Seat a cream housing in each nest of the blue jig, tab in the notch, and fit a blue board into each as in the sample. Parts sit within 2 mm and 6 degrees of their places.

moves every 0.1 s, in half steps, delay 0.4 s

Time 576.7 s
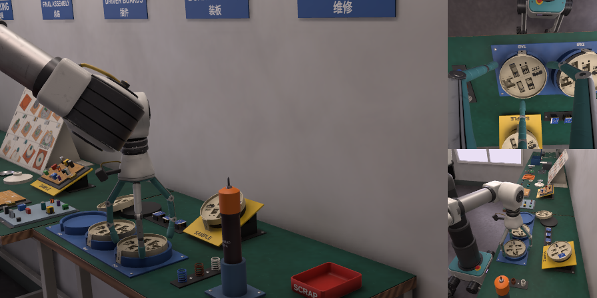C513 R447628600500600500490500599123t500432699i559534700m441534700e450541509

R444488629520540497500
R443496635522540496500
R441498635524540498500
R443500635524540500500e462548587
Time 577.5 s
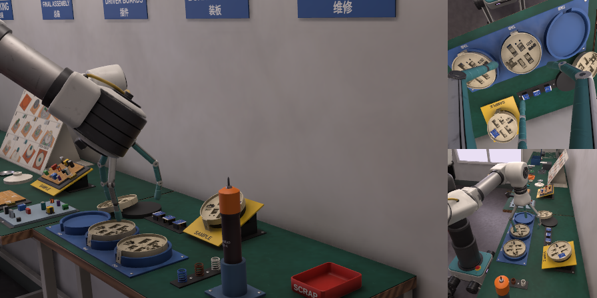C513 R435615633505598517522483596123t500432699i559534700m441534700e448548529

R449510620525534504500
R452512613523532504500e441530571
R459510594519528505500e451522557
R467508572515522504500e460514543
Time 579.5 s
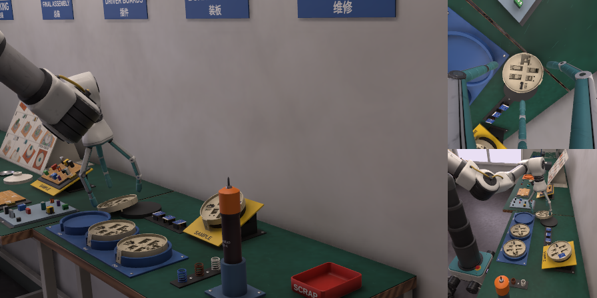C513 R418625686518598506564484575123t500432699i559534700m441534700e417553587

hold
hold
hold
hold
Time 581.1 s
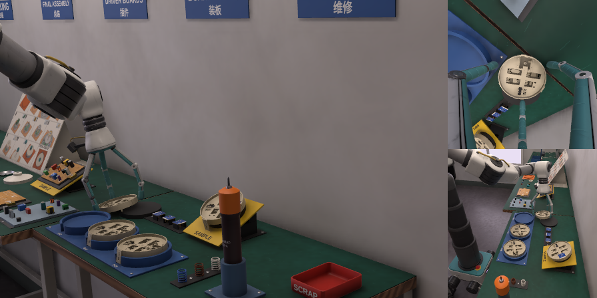C513 R419631687520598493565493576123t500433699i559534700m441534700e408543602

Rt500511500i488493500m511494500
Rt500515499i482490499m517490499
hold
Rt500513500i483489499m517489499
Rt500512500m518489499
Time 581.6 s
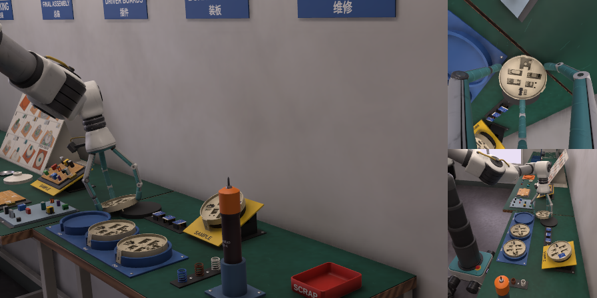C513 R419631687520598493565493576105t500443699i552530700m448530700e408543602

R496486499i483489499
R494474499
R494462501
R494456501
R494452501498498500500
R491450497498494500500
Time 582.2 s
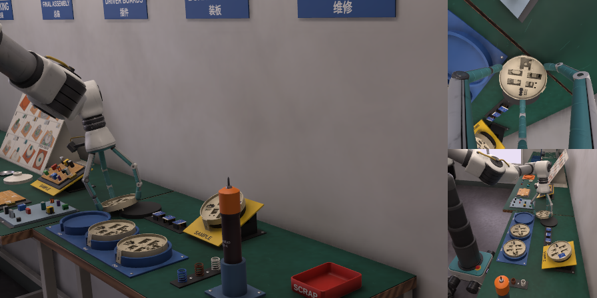C513 R419631687520598493565493576104t500443699i552530699m449530699e408543602

R490458489495476505500
R489470480491452508500
R487484472487430510500
R486492466487420510500e548494472
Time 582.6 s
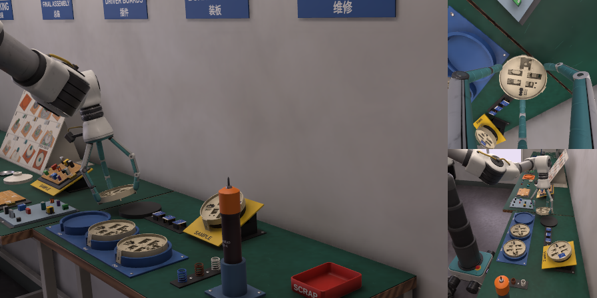C513 R418623687520598492564493576104t500443699i552530699m449530699e410542602

R486496466488416512500e550492471
R486498464488414512500e550490471
R486498466488414512500e544490474
R486498464487414510500i482491499m517489499e540488475
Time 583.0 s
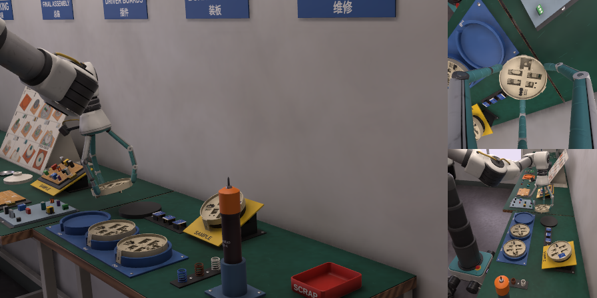C513 R416619685518598493546498589104t500443699i552530699m449530699e416542599

R486498466489414510500e540486475
R486498466491414510500e540484475
R486498464492414511500
R486496466492414511500
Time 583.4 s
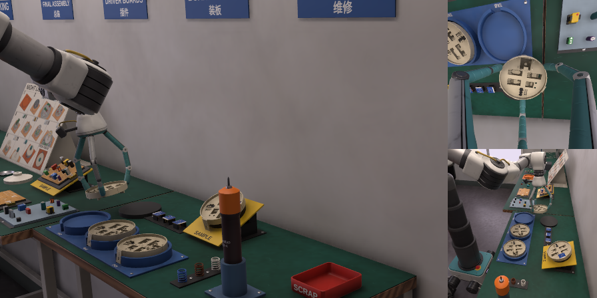C513 R414619678514599495490507599104t500443699i551530699m449530699e424540594

R486498466491414510500
R484498466493414509500
R484498466495414509500
R484498466495414509500
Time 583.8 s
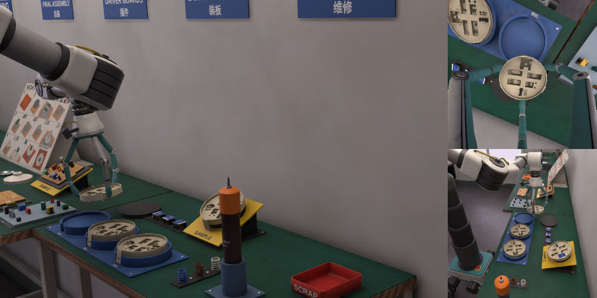C513 R412619673511599496447509584104t500444699i551530699m448530699e431538589

R486498466495412509500i483490499m518491499
R486498466497412509500
R486498466497412509500
R484498466499414508500e529472481
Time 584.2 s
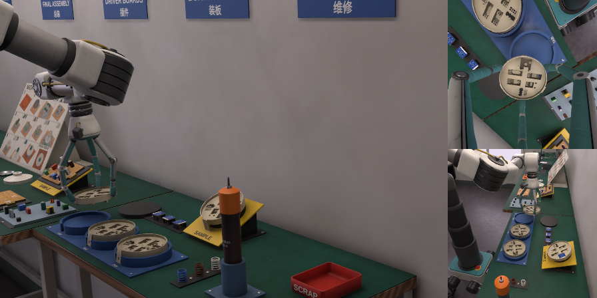C513 R409619667507600497409508542104t500444699i551530699m448530699e437535585

R485498468499414506500
R485500468501416506500
R488514474501432506500
R493528481501454504500
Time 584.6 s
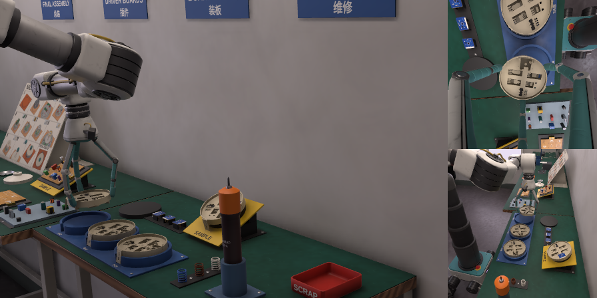C513 R407619661503600499401503490104t500444699i551530699m449530699e442532580

R494530491500476502500
hold
hold
hold
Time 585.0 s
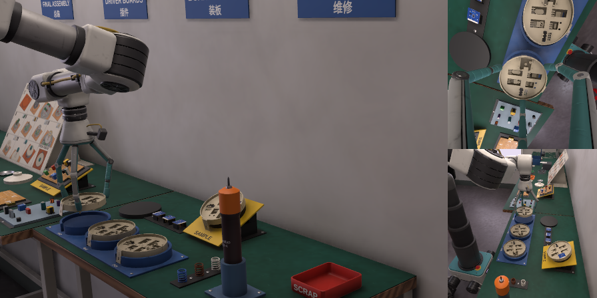C513 R404620656500600500415500447104t500444699i551530699m449530699e447528577

R498508500500502498500
R500518502498504498500
R500524502
R500522502
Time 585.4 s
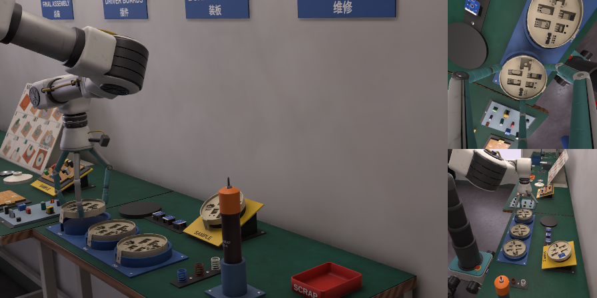C513 R404623655499600500419500441104t500444699i551530699m449530699e447529577

R498520502
R498518500502500500500
R498512500
R498506500
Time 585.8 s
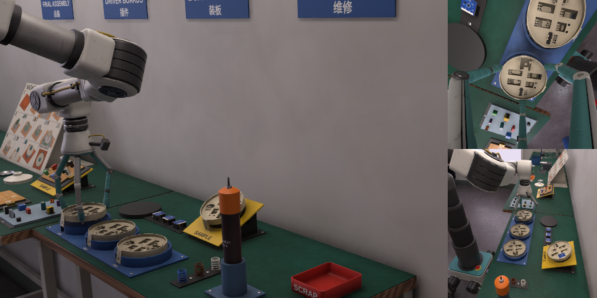C513 R405626655500600499418499443104t500444699i551530699m449530699e446530577

hold
hold
Rt500506500i491495500m509495500
Rt500500501i500500501m500500501
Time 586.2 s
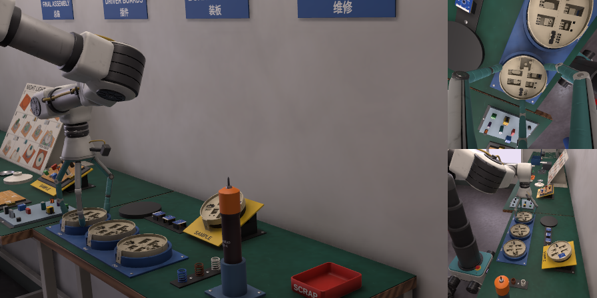C513 R404629655500600500418500443104t500444699i551530699m449530699e445532577

Rt500499500i501500500m499500500
Rt500499500i501501500m499501500
Rt500498500i501501500m499501500
Rt500497500i502501500m498501500
Rt500494500i505502500m496502500
Ri502501500m498501500
Rm499500500
hold
R498492500
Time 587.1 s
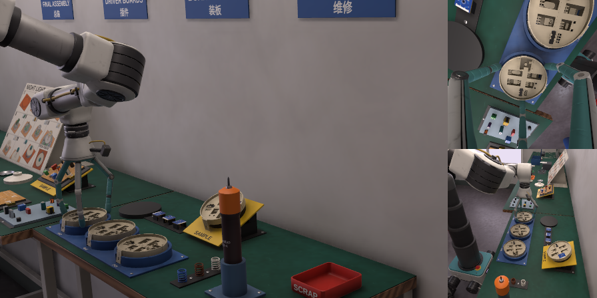C513 R405629655500600500418500443112t500439699i554532700m446532700e445532577

R498480500
R498468500
R498464500
R496470501
hold
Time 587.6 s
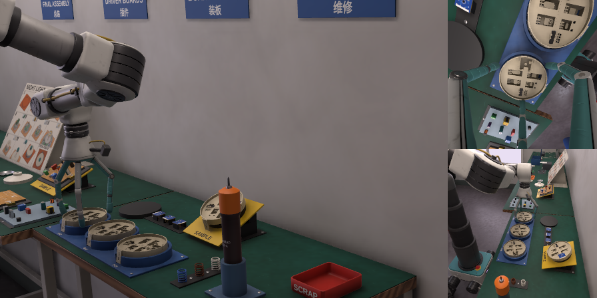C513 R405629655500600500418500443117t500436699i556533700m444533700e445532577

hold
R498498500
hold
hold
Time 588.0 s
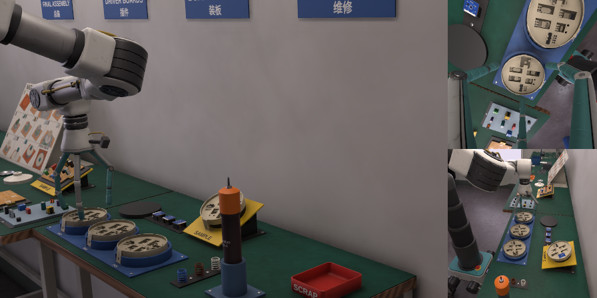C513 R405624655500600500418500443117t500436699i556533700m444533700e446530577

R512486498500510498500t500506500i496497500m504497500
R527474493501522496500t500511500i491494500m509494500
R557474489505542493500t500512500i490494500m510494500
R578484483509560490500t500512500i490494500m510494500
R596496480510572488500t500512500i490494500m510494500
R600498477512576488500t500512500i490494500m510494500
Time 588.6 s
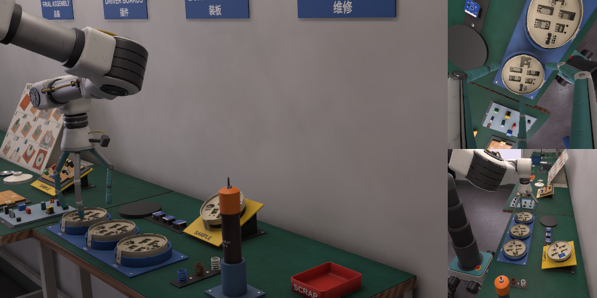C513 R405623656500600500418500443116t500436699i556533700m444533700e446529577

R602498479514576489500t500512500i489494500m511494500
R600500479514574489500t500512500i489494500m511494500
R596502482509570490500t500512500i489494500m511494500
R591504485503568491500t500505500i490494500m510494500e507502481
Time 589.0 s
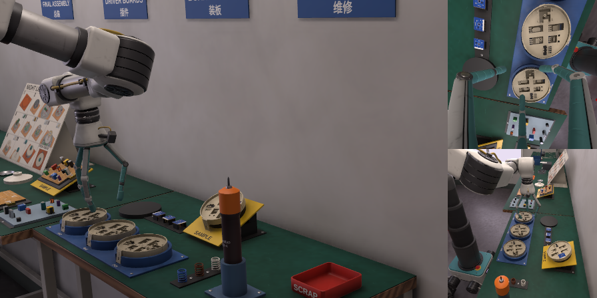C513 R415620654504600502406505466086t500452699i544525700m456525700e451529569

R581508489495562493500t500504500i495497500m505497500e500500502
R575510490491558493500i498499499m502499499
R570512493485554492500t500508499i493496498m507496498
R566512493482552491500t500501500i498499500m502499500
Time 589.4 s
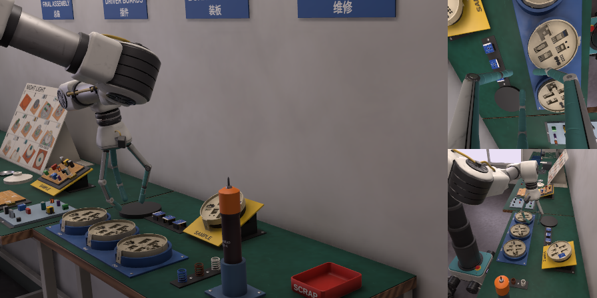C513 R433620650512599506401512511054t500469700i530517700m470517700e453532559

R564512495482550489500i501501501m499500501
R562512496482548489500i503502501m497502501
R558512494484542488500
R546510494486536488500
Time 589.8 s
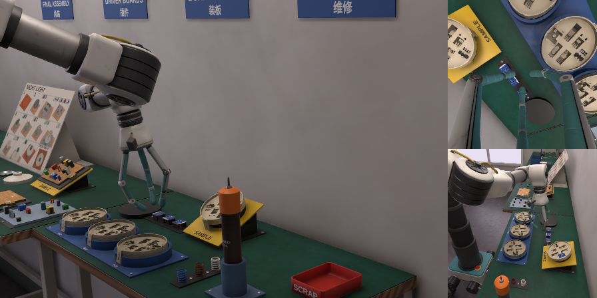C513 R450622647518598496414517549035t500476699i521512699m479512699e453532561

R528504495492522491500
R512500498
hold
hold
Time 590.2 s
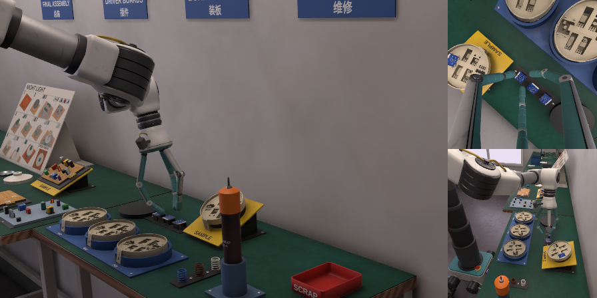C513 R460624645519596482430527567036t500475699i521512699m479512699e449532570

hold
hold
hold
R498512500500502500500
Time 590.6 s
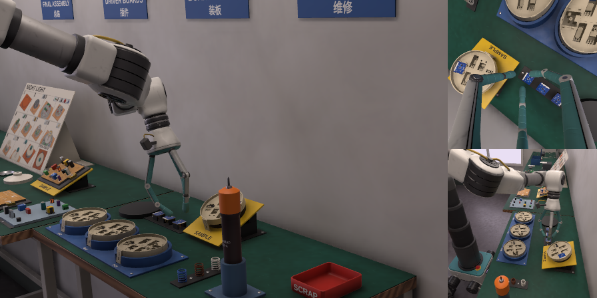C513 R465625644521595475441533574037t500475699i521512699m478513699e447532573

R498524502498504500500
R498532502
R496528503500502500500
hold
R498506498
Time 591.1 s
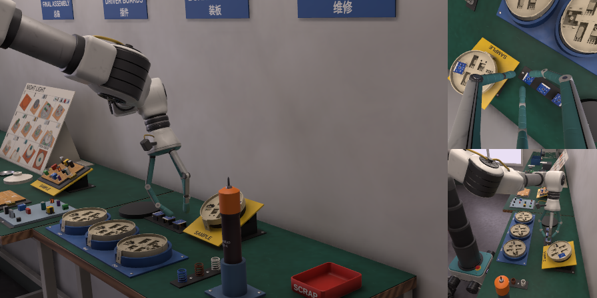C513 R466626644521595475441533574037t500475699i521512699m478513699e447533573

hold
hold
hold
Ri497498500m503498500
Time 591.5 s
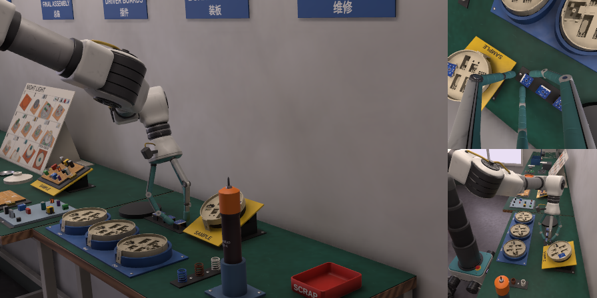C513 R465631644520594474442533575037t500475699i521512699m478513699e444535575

R498498500
Ri497498500m503498500
Ri497498500m503498500
Ri496498500m504498500
hold
Ri496499500m504499500
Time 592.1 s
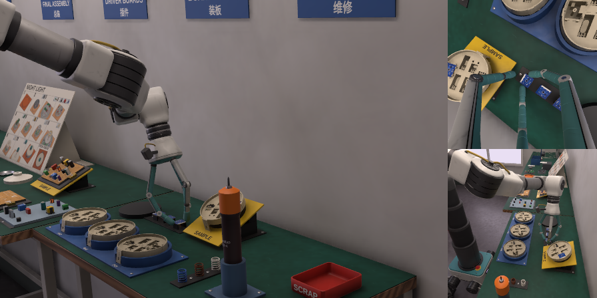C513 R465631644520595474442533575033t500475699i519511699m481511699e444535575

Ri495500500m505500500
Ri496501500m505501500
Ri496502500
hold
hold
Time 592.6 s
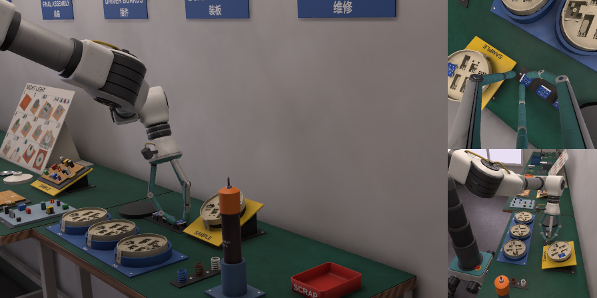C513 R466631644520595474442533575027t500475699i516508700m484508700e444535575

R498480500
R496460499
R491438495500498500500
R479430485500494500500e530470475
R449446464500486500500e533482454
R419466440498478500500e532496438
